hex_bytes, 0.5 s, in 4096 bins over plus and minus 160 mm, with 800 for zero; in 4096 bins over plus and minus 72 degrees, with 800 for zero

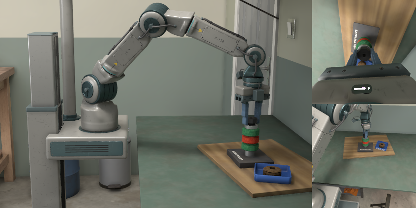R 328 390 1513, 0 100 0, 91 0 41, 38. Base. Camera 549, 0 22 98, 100 0 0

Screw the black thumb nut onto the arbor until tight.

8048048037FD7FCDE2FF6800800800
